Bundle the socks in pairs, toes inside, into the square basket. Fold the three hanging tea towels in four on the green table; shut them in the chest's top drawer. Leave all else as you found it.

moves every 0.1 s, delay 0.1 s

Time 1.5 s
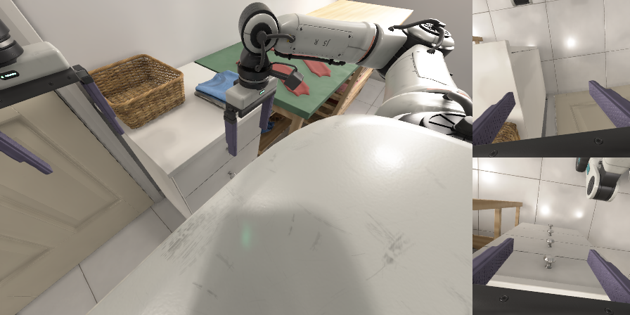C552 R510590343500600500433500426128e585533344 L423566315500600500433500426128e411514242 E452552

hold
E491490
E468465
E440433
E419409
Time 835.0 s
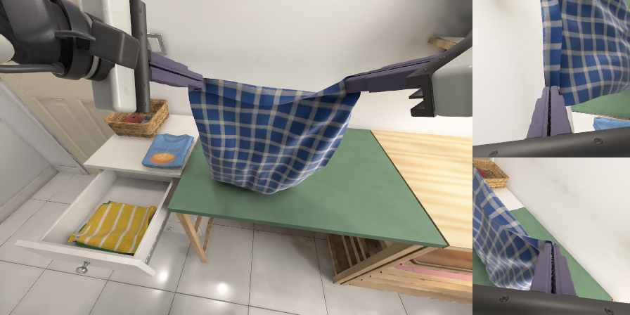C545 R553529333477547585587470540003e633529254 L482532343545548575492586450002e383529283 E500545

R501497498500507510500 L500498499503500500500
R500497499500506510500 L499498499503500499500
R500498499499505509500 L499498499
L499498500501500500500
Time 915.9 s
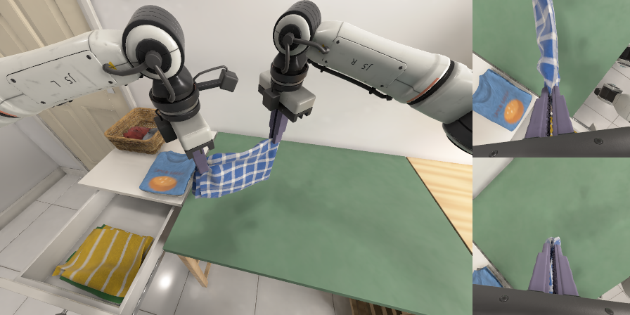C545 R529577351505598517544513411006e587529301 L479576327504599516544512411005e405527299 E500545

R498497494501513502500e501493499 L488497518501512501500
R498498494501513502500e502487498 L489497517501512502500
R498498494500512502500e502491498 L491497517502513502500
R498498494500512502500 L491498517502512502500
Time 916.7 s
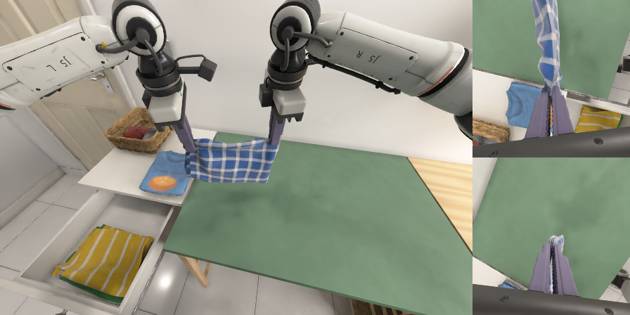C545 R526574346506598517507517402006e587524301 L470574342505599516508516402005e402527298 E500545

R495498494500510502500 L494498516501511501500
R494498495500509502500 L495498515501510501500
R494499495500509501500 L496498514501509502500
R494498495500509501500e495495501 L496498513501509502500
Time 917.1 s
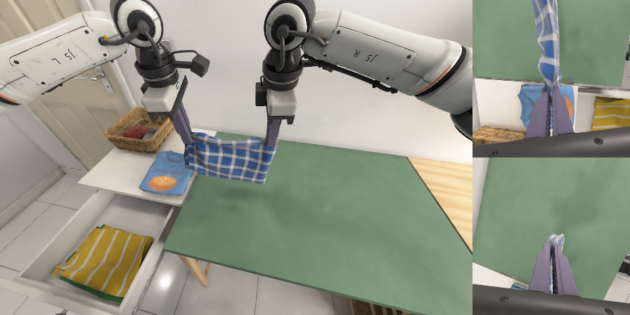C545 R523573344507598517492517402006e585524301 L468573349506598516492517402005e403527298 E500545

R495498496500508501500e497494500 L497498511501508501500
R497499498501505501500e498495500 L498499507501505500500
hold
hold
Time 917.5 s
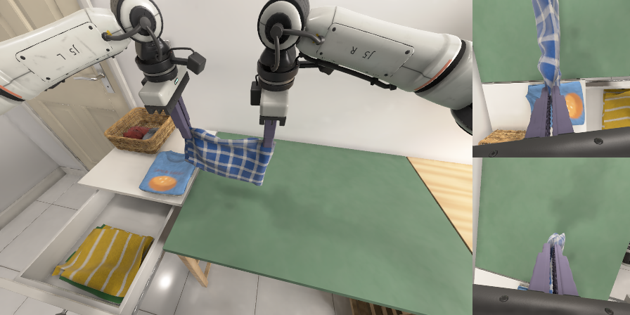C545 R522573343507598517484518403006e585522301 L467573352507598517484518403005e404527299 E500545

hold
B499500500
B492500500
B480500500
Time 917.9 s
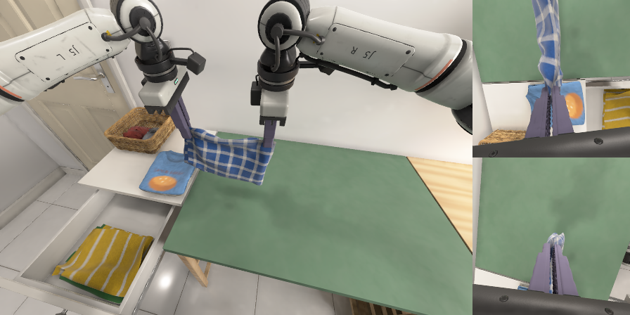C546 R522573342507598517484518403006e585522301 L467573352507598517484517403005e404527298 E500545

B466500500
B454500500
B446500500
B442500500
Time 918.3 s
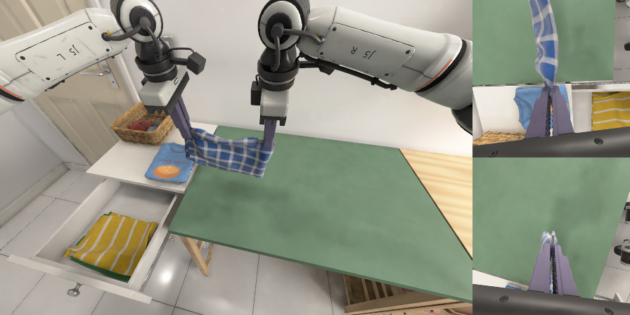C545 R522573343507598517484518403006e585522301 L467573352507598517484518403005e404527299 E500545

B442500500
B446500500
B454500500
B464500500
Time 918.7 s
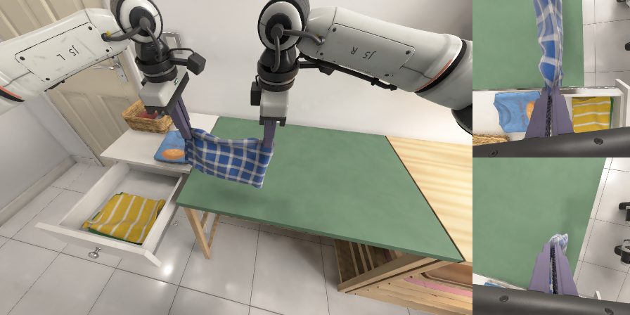C545 R522573343507598517484518403006e585522302 L467573352507598517484518403005e404527299 E500545

B477500500
hold
B500500504
B502500511
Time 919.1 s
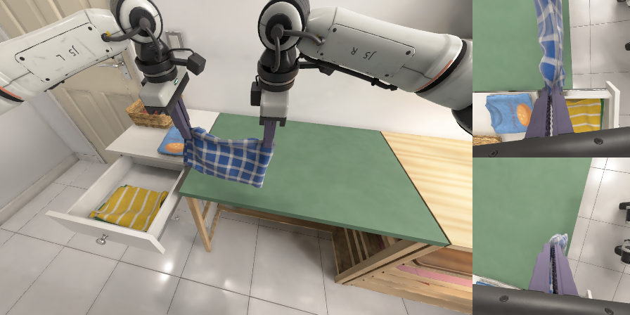C545 R522573343507598517484518403006e585522301 L467573352507598517484518403005e404527299 E500545

B501500519
B500500526
L499500500 B499500534
R499500500 B499500541
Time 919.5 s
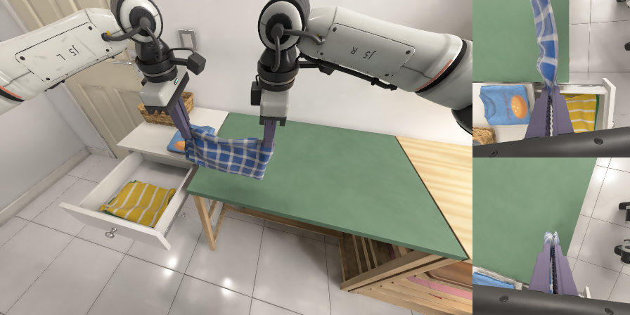C545 R522573343507598517484518403006e585522301 L467573352506598517484518403005e404527299 E500545

B499500547
L499500499 B499500553
B500500559
R499500500 B500500564
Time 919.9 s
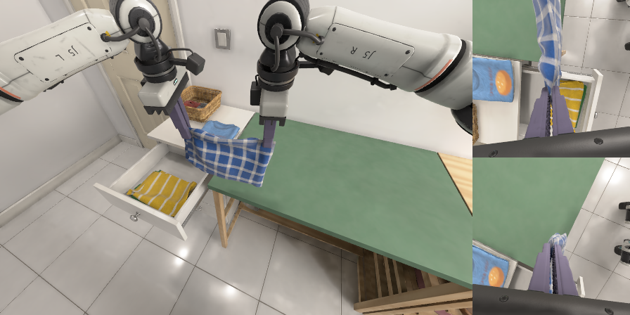C545 R522573343507598517484518403006e585522302 L467573352507598517484518403005e403527298 E500545

B500500568
L499499500 B500500572
B500500575
B500500578
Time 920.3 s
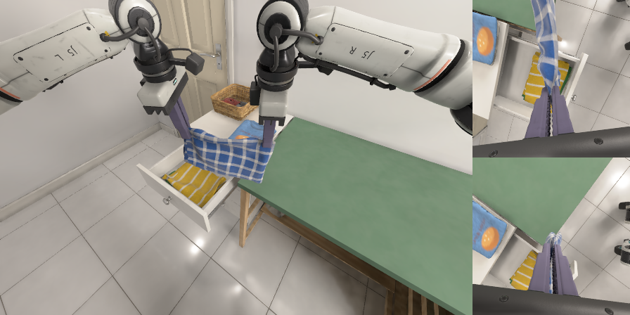C545 R522573343507598517484518403006e584522301 L467573352507598517484518403005e403527298 E500545

B500500580
B500500580
B500500581
B500500581
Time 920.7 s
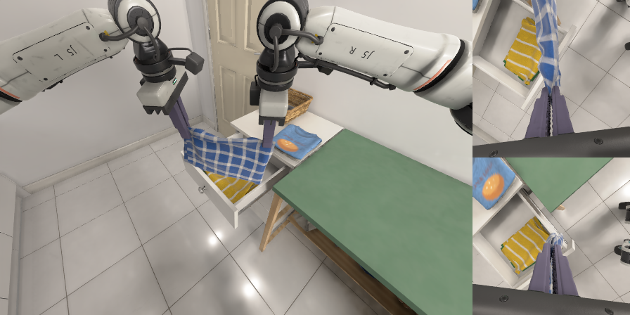C545 R522573343507598517484518403006e584522301 L467573352507598517484518403005e403527298 E500545

B500500579
B500500577
L500500499499499501500 B500500575
B500500572
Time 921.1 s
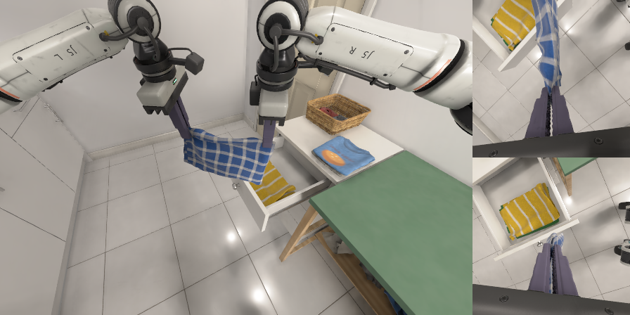C545 R522573343507598517484518403006e584522302 L467573352506598516484517403005e404527298 E500545

L500500500500500500500 B500500567
B500500563
L501500500 B500500558
B500500552
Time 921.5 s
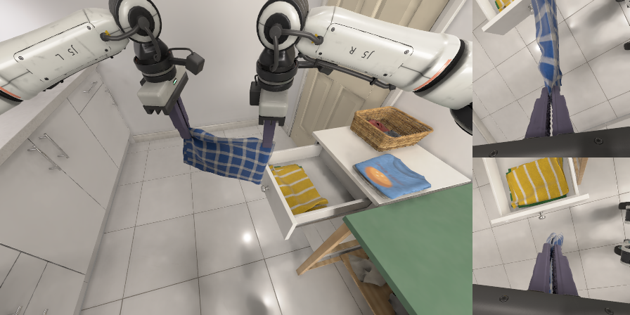C545 R522573343507598517484518403006e584522302 L467573352507598516484517403005e404527298 E500545

B500500546
R501500500 B500500539
B500500532
L501500500 B500500525
